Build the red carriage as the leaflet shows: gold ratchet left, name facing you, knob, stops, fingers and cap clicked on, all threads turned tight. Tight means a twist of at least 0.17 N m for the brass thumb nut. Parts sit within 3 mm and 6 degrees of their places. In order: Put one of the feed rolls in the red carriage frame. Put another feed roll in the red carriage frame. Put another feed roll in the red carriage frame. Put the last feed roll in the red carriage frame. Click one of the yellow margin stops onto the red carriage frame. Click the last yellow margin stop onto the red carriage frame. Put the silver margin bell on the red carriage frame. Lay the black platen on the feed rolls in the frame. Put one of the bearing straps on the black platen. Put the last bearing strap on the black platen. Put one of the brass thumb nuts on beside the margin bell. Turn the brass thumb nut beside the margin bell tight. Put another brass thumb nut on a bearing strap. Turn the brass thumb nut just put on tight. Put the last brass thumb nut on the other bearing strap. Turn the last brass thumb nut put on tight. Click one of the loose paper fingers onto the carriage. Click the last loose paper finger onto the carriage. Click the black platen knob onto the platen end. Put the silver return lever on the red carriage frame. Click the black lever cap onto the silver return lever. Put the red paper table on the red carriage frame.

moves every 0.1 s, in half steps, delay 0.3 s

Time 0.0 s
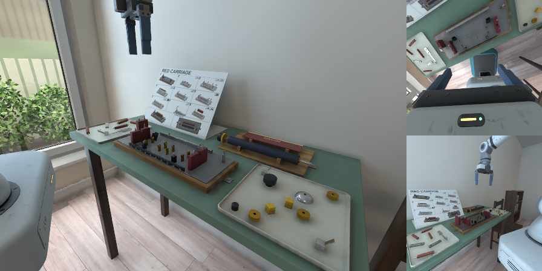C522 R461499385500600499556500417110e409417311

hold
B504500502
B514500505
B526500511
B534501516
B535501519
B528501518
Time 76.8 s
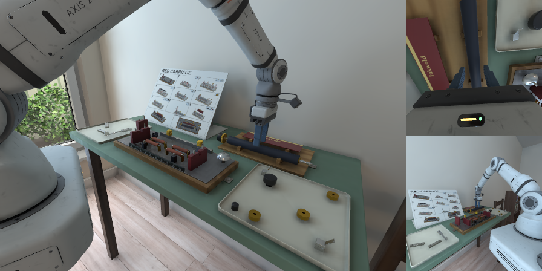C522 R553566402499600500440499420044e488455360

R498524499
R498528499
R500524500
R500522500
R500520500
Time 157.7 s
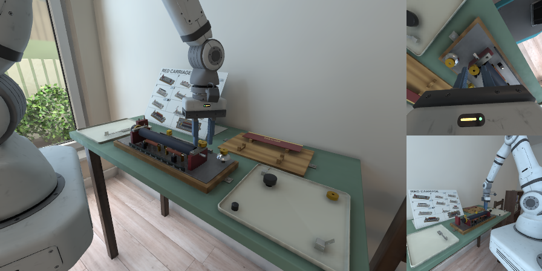C522 R504557378499600500418500443032e455427342

R500500500500386500500
R500500500500386500500
R500500500500386500500
R501500498500388500500
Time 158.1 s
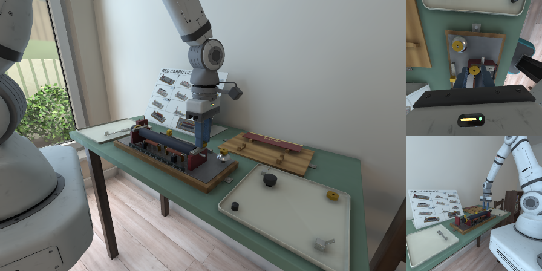C522 R504557377499600500482500402032e455427342

R501500498500388500500
R500500500500386500500
R500498500500386500500
R500500500500386500500
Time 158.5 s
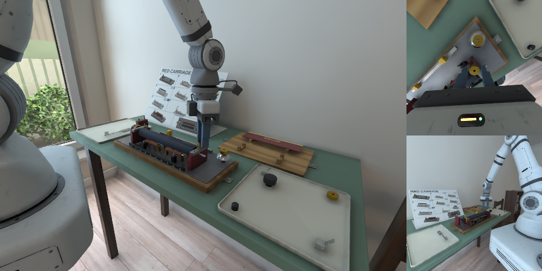C522 R504557377499600500548500412032e455427342

R500500500500388500500
R500500500500388500500
R500498500498388499500
R500498500498386499500
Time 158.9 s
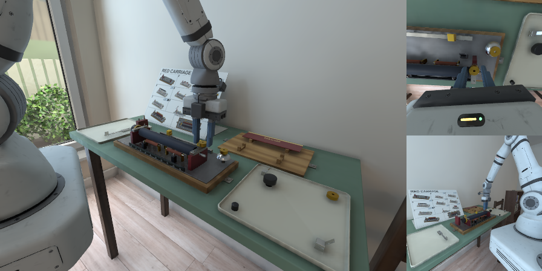C522 R504557377499600499596501472032e455427343

R500500500500386500500
R500500500500386500500
R500500500500388500500
R500500500500388500500
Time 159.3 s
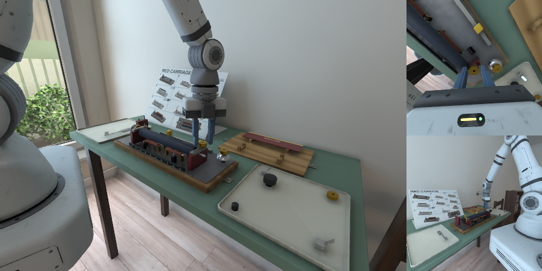C522 R504557377500600499588501548032e455427343

R500500500500386500500
R500500500500386500500
R500500500500386500500
R500500500500394500481
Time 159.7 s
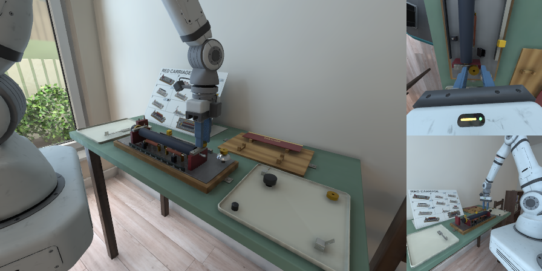C522 R504557377500600499529501596032e455427343

R500500500500430500500
hold
hold
hold
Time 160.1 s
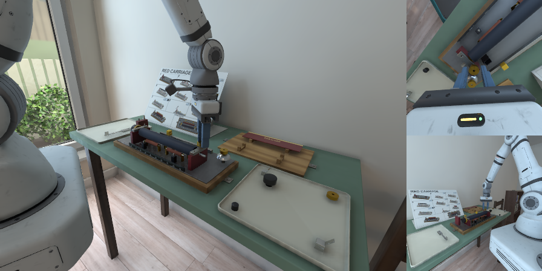C522 R504557377500600500462500592031e455427342

hold
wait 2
R500500500500544500500
R500500500500586500500
R500500500500610500500
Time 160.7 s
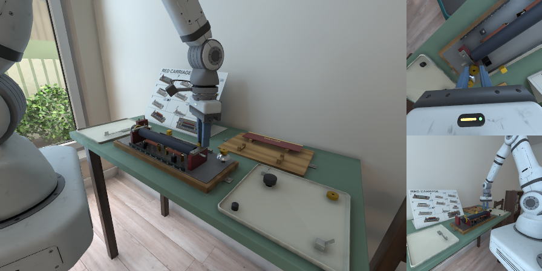C522 R504557377501600500461501592024e455427342

R499498502500612500500
R499498502500614500500
R499498502500614500500
R499498502500614500500
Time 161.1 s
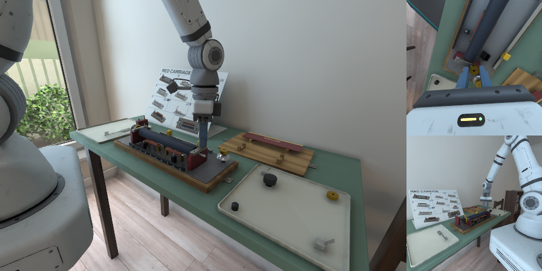C522 R504557377500600499525501597024e455427343

R499498502500614500500
R499498502500614500500
R499498502501614498500
R500498503501612498500
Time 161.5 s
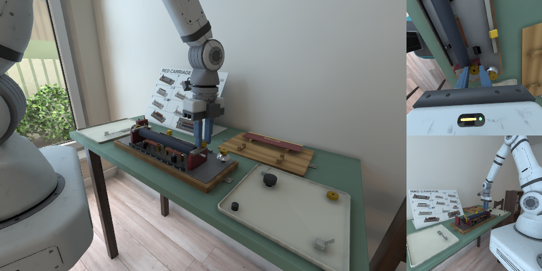C522 R504557377500600499586501550024e455427343

R500498503501612498500
R500498503500614500500
R500498503501614498500
R500498503501614498500
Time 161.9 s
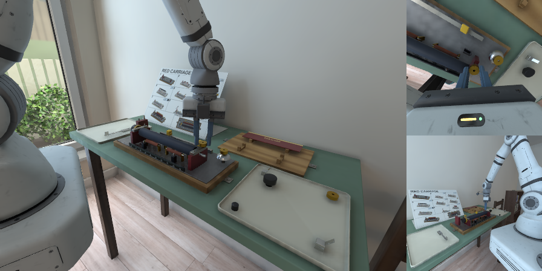C522 R504557377499600499597500475024e455427343

R500498503501614498500
R500498503500614500500
R500498503500614500500
R502498501501614498500
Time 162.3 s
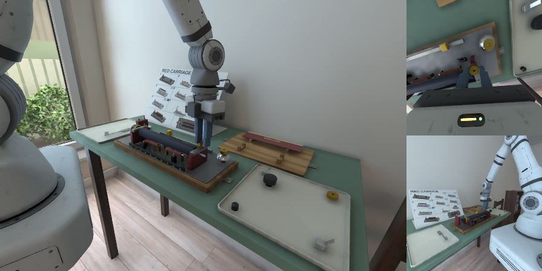C522 R504557377499600499551500414024e455427343

R502498501501612498500
R502498501500612500500
R502498501500614500500
R502498501500614500500
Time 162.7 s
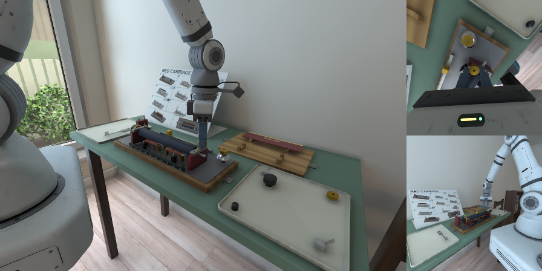C522 R504557377499600500475500403024e455427342

R502498501500614500500
R502498501500614500500
R502498501500614500500
R502498501500612500500
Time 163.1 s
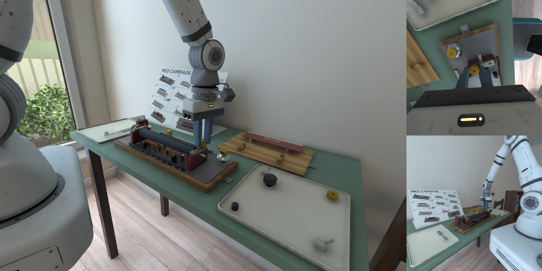C522 R504557377499600500414499449024e455427342

R500498500500612500500
R500498500500614500500
R500498500500606500510
R500498500500570500507
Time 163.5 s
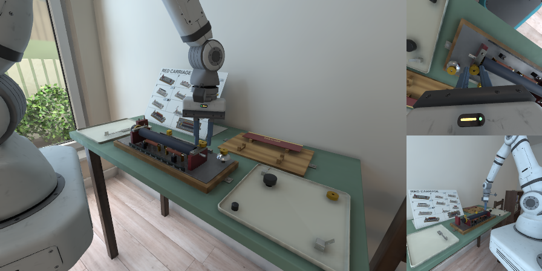C522 R504557377500600500403500524024e455427342

R500498500500530500500
hold
hold
hold
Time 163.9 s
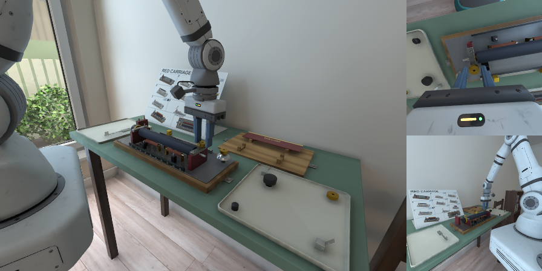C522 R504557378500600500427500569032e455427342

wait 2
R500500500500454500500
R500500500500410500500
R500500500500384500500
R500498500500382500500
R498498499500382500500
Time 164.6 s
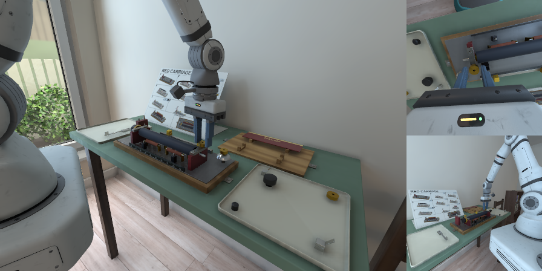C522 R504557378500600500416500554031e455427342

R498500499500382500500
R500500500500382500500
R500500500500382500500
R500500500500382500500
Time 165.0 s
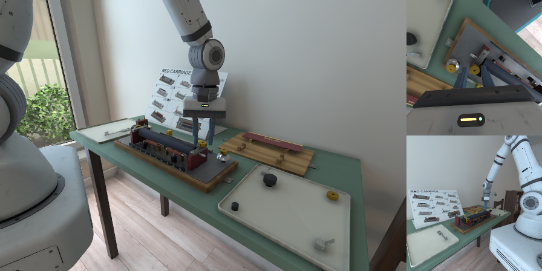C522 R504557377499600500403500476031e455427342

R498500499500382500500
R500500500500382500500
R500498500500384500500
R500498500500384500500
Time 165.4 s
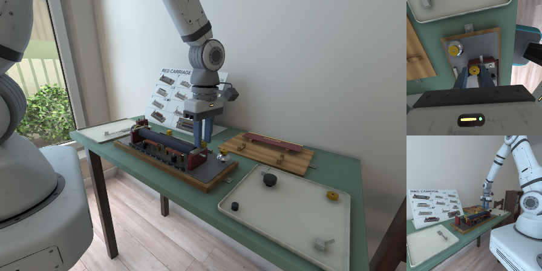C522 R504557377499600500451500413031e455427342

R500500500500382500500
R500500500500382500500
R500500500500382500500
R500498500500382500500
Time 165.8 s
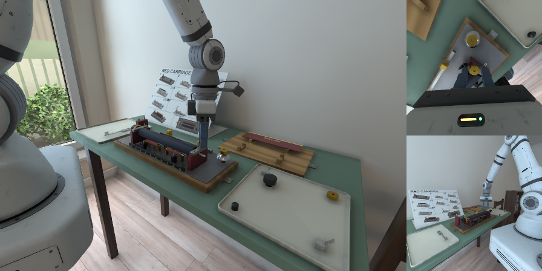C522 R504557377499600500529500404031e455427342

R501500498500390500482
R501500498500428500500
R500500500500470500500
hold
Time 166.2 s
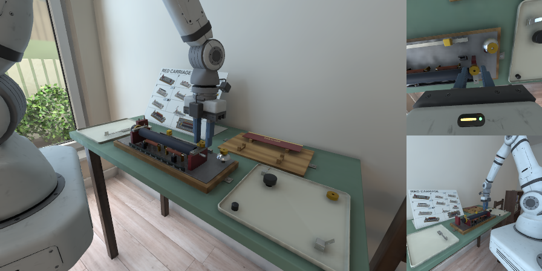C522 R504557377499600499590500456031e455427343

hold
hold
R500500500500544500500
R500500500500588500500
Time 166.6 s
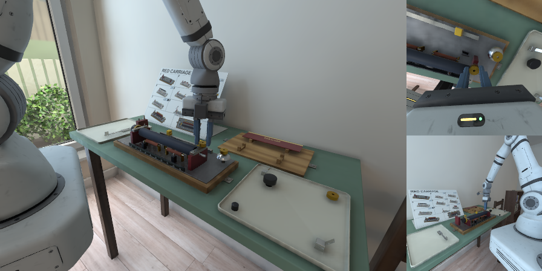C522 R504557377499600499597501477022e455427343

R500500500500612500500
R500500500500614500500
R502500501500614500500
R502498501500614500500
